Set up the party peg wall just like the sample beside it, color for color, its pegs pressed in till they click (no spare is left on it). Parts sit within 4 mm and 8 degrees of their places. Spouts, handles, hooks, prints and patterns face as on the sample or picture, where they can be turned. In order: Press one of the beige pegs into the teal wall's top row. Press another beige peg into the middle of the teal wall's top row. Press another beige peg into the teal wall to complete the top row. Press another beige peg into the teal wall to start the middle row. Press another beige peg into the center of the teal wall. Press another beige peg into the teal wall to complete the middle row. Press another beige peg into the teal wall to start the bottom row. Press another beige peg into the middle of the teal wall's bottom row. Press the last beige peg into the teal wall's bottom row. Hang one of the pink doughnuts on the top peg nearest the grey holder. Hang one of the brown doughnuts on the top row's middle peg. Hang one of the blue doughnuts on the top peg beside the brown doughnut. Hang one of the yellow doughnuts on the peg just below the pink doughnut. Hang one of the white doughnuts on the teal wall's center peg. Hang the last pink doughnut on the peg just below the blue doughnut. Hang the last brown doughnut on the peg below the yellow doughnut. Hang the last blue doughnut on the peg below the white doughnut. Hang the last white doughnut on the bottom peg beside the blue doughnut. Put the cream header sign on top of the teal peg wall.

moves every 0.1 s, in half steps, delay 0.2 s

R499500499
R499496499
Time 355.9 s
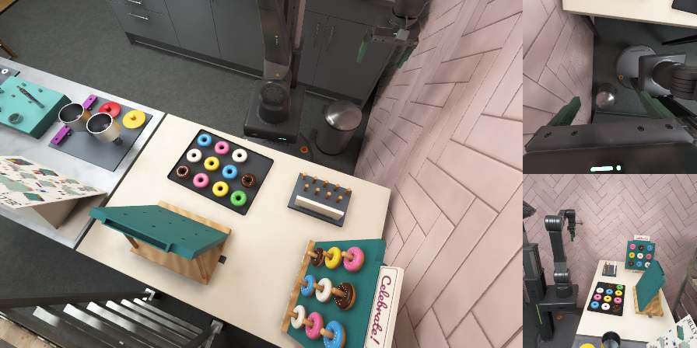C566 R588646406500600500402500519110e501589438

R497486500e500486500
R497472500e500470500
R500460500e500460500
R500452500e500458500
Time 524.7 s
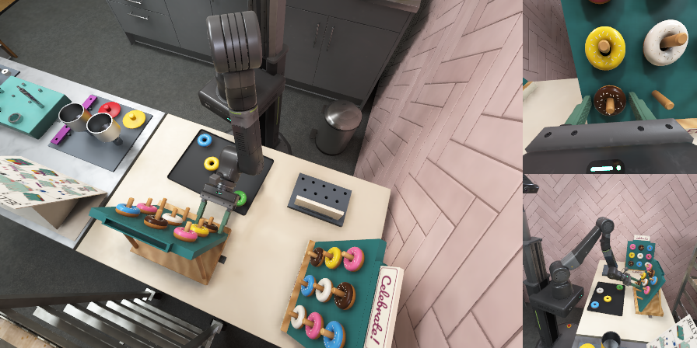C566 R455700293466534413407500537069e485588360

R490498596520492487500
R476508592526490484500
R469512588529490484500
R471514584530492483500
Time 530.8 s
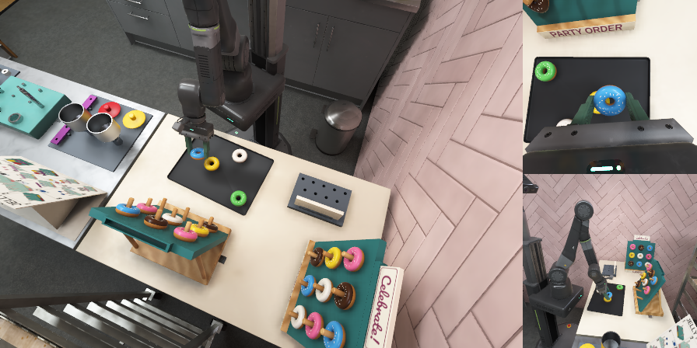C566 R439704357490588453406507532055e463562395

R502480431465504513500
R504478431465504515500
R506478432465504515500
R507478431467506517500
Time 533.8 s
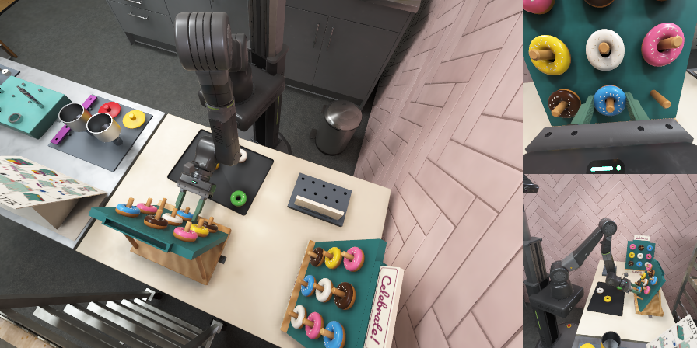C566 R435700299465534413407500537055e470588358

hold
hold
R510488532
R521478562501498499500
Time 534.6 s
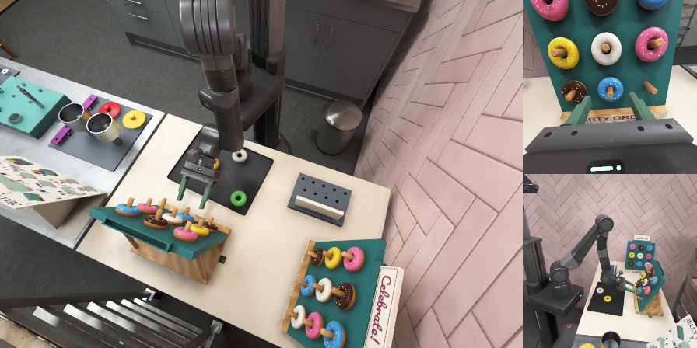C566 R440696312468539414406502535069e473583364

R526512558526490478500
R527514554529490479500
R529514552531490480500
R528514551530490483500
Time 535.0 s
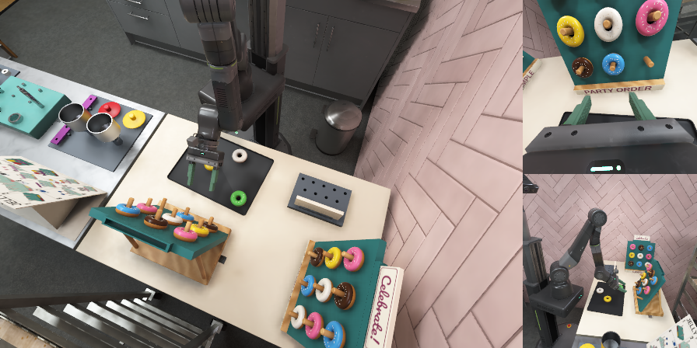C566 R447698326482558421405510529069e473573375

R530512551530492483500
R533510551532494484500
R536508554535496487500
R539508554536498489500
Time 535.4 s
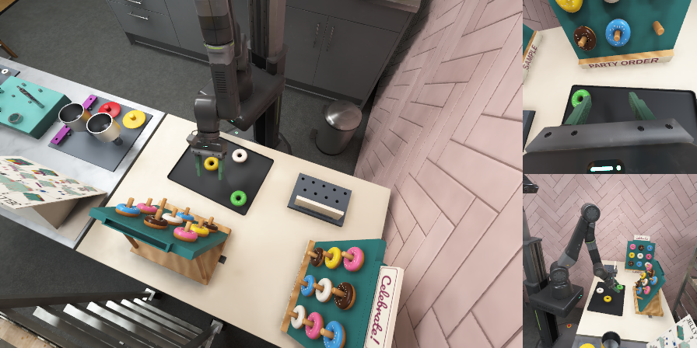C566 R454701337496577436405517526069e472567385

R540506553536500489500
R540506553536500492500
R539504554536502494500
R540504553536502497500
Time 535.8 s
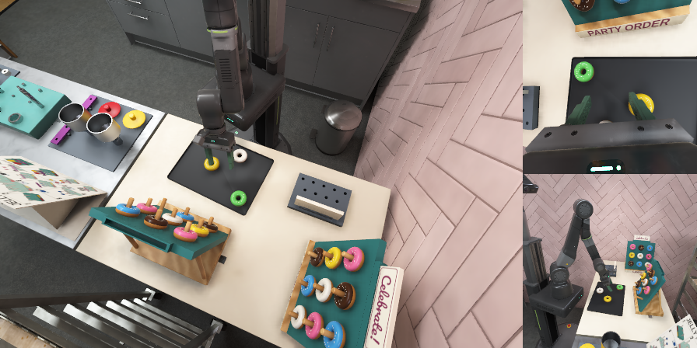C566 R462703349504591459406517530069e474562396

R540506553537502502500
R536512551535502503500
R528522545529502506500
R521530535524502505500
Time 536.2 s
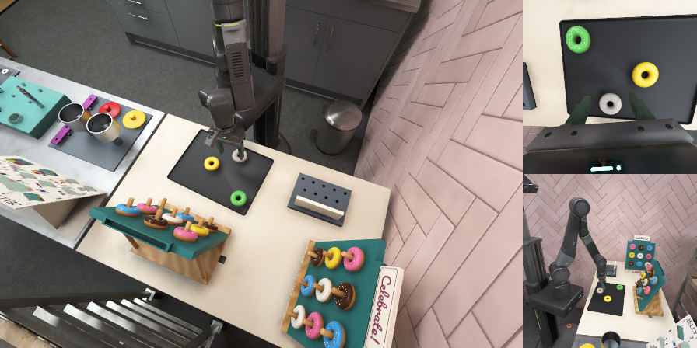C566 R471705360503599485407509535069e478560400

R512530519514502503500
R501524507
R497514503
hold
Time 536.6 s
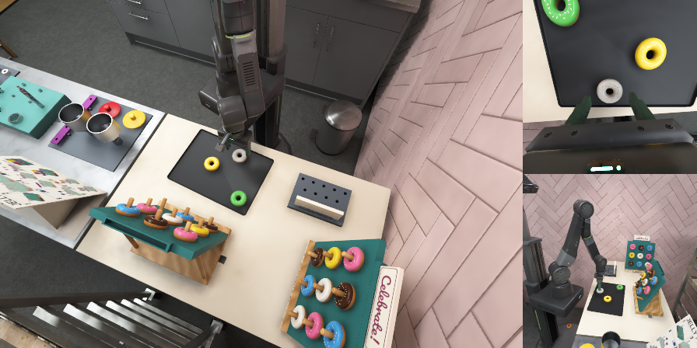C566 R475711366500600500407500537069e484563394

hold
R500498500500500500500
hold
hold
hold
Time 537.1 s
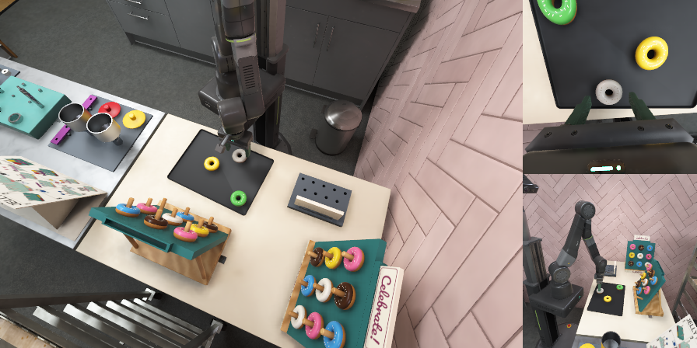C566 R475712366500600500407500537069e484565391

hold
R497500500
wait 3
R500520503
R501538501
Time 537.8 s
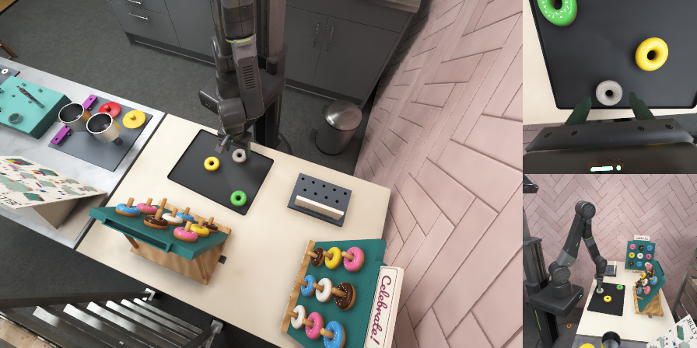C566 R474712366500600500407500537069e484565391

R500542500
R500538500500498500496
R500524503
R500510503500500500500
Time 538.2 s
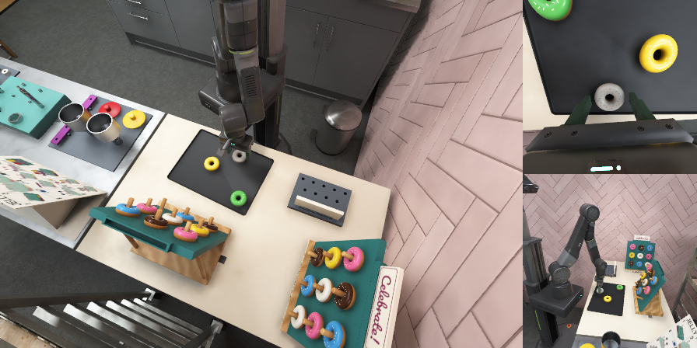C566 R475719366500600500407500537069e487570383

hold
R499500501500500500496
hold
R499500501500500500496
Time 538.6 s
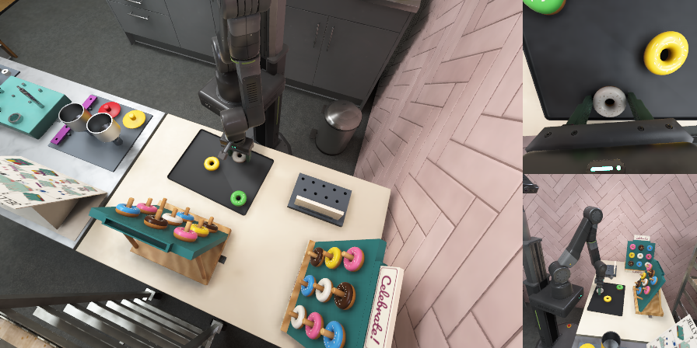C566 R475722366500600500407500537065e488573378

hold
R499498501500500500496
hold
R499500501500500500496
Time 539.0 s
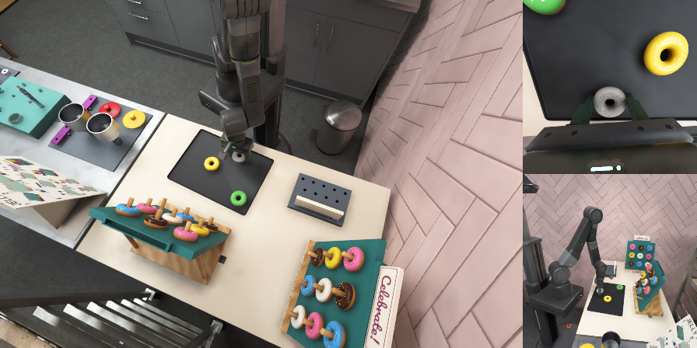C566 R475722366500600500407500537057e488573378

hold
R499494501
R497464500499500499500
R492436497494500497500
R472436482483500496500
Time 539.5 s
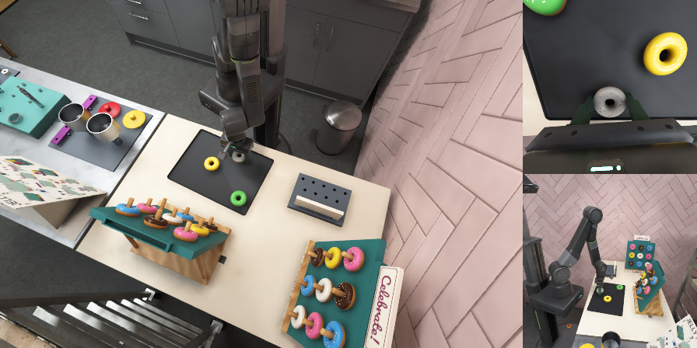C566 R475721366500600500407500537057e488572379

R453450464471498494500
R442466455463498496500
R440478455462498500500
R440484455462498505500
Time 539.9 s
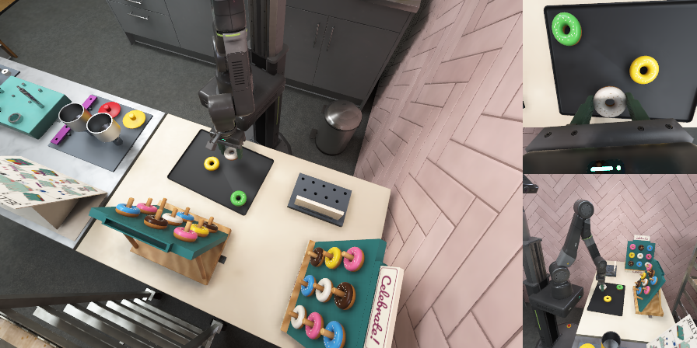C566 R468708360504599484407509535057e479563394

R438486456461500508500
R437488458463502510500
R437486458464502511500
R440484458464502514500
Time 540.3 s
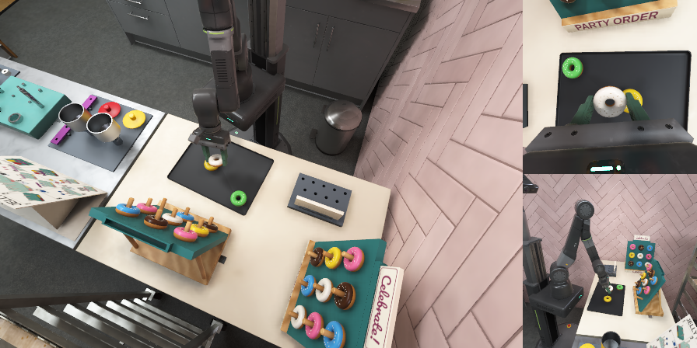C566 R455705350500590457406515531057e471562394

R444482459463504515500
R447482459465506515500
R448482461468508518500
R449480460467508520500
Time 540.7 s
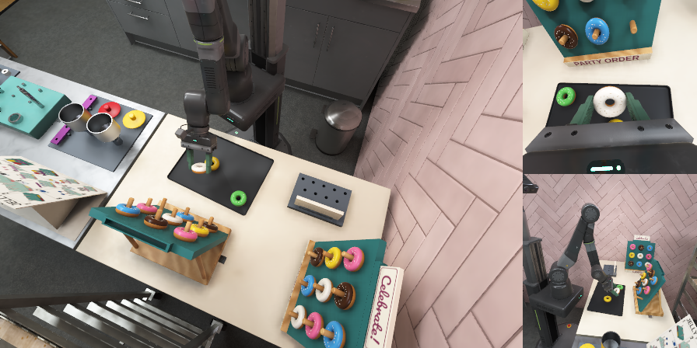C566 R442701341490575434405513529057e465566387

R451480458468508521500
R449480457468508521500
R452482454469508520500
R455488451474508519500
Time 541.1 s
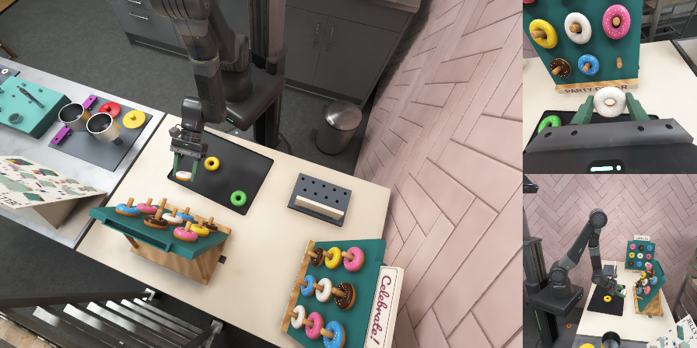C566 R430697331476554419406506532057e460573376

R460494450478508515500
R472500461487504509500
R485504475
R496502490
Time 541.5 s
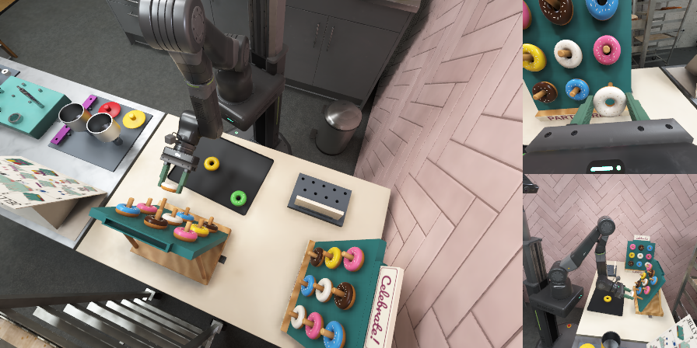C566 R421695320466535413407500537057e456582365

R500500500
hold
hold
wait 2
R503498503
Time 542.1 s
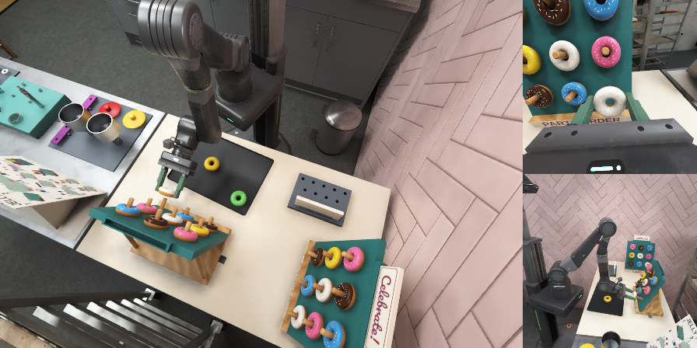C566 R419696318465534413407500537057e455584364

hold
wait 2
R495502488
R488508475499502499500
R485516463
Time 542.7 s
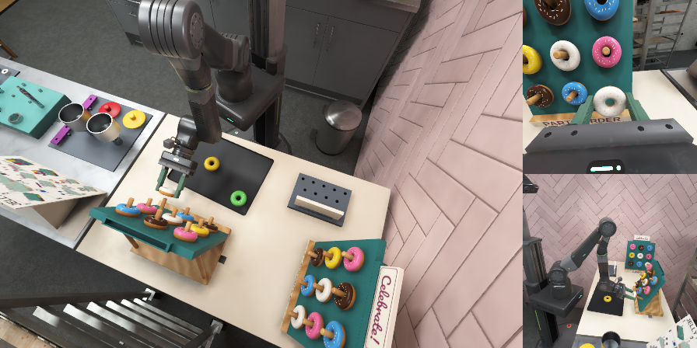C566 R420696318465534413407500537057e455584364

R482518457
R485516463
R490510474500500500512
R495504488
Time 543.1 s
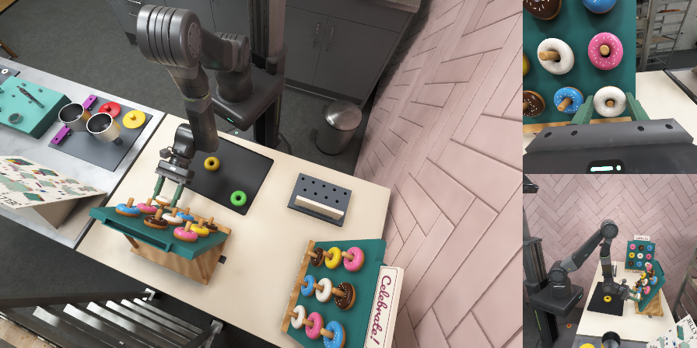C566 R416699310465534413407500538057e453587361

hold
hold
hold
hold
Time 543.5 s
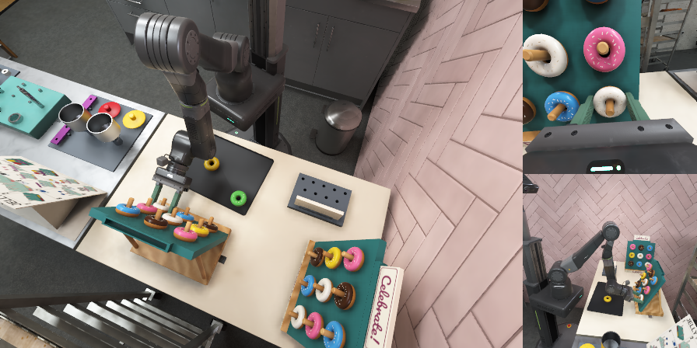C566 R415701306465534413407500538062e452589359

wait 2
R511488530
R527476559500498500496
R548472567500490500500
R563476559501480501500
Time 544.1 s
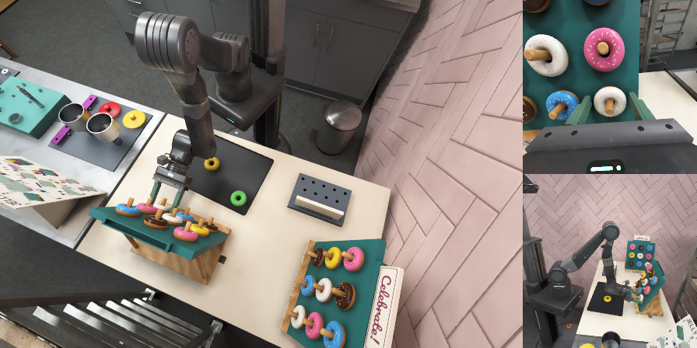C566 R416700308465534413407500538069e453588360

R572484537501472501500
R577492516500466500500
R578498505501464499496
R576500500501462499500
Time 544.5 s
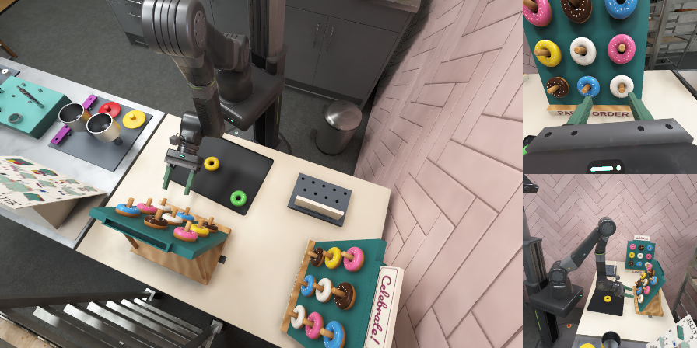C566 R429695320477535409403499525065e457583364

R575500499500462500496
R575502499499462499500
R575502499500462497496
R575504499501462499500
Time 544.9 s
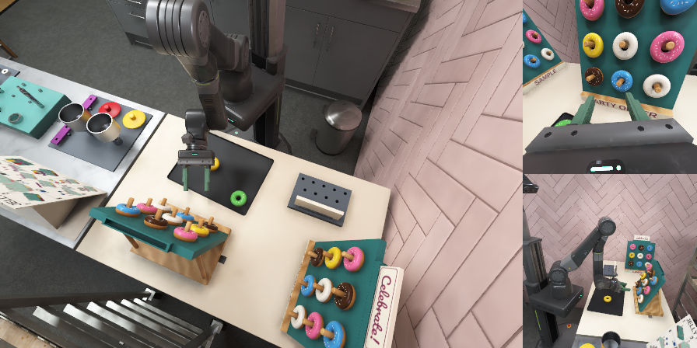C566 R446695320502536407400500497057e459584363

R575504502500462500496
R575504502499462499500
R573502503499464499496
R572502505499464499500
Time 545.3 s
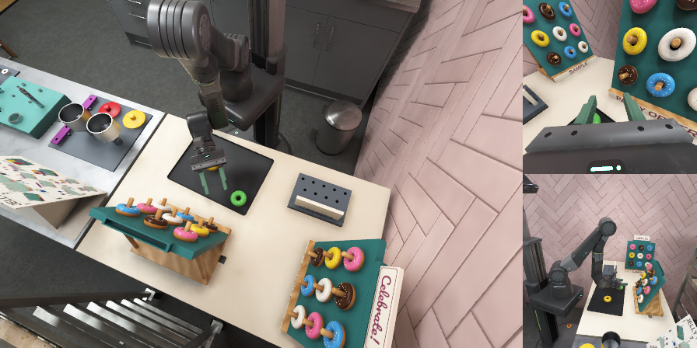C566 R463696320529536411405501469049e459585362

R572502505499462499496
R572504505499462499500
R572504507499462499496
R572504507499462499500
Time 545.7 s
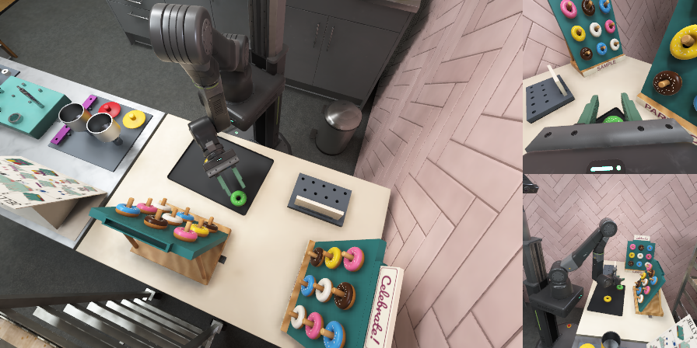C566 R479696320553535423417501444041e460586361

R573504509497464500495
R573506509497464500500
R578508508499464499500
R580508505499464499500
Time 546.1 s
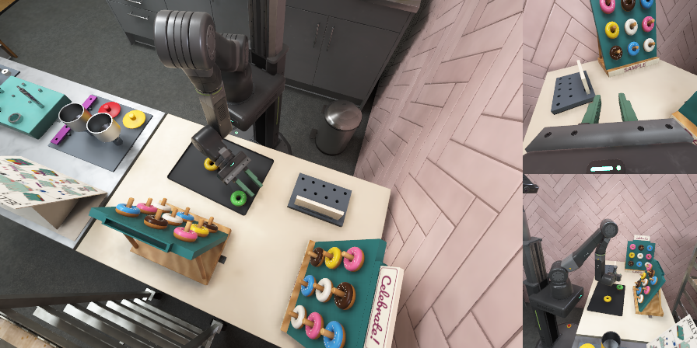C566 R496698321573534440436501423032e462588359

R578512499497470500500
R568512494497480500500
R550510495500490500500
R527506497500496500500
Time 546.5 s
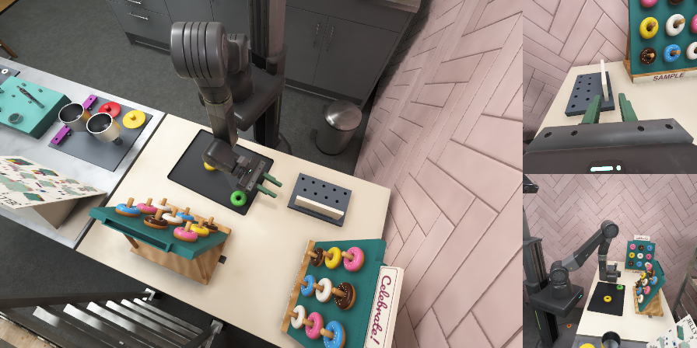C566 R513700322586533460458500409032e469591355

R510502499
R501500499
hold
hold
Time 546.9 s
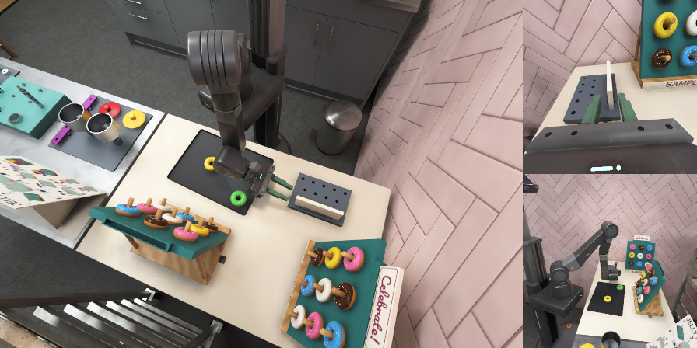C566 R521702320588532465463500407032e475594354

hold
hold
hold
R497498503
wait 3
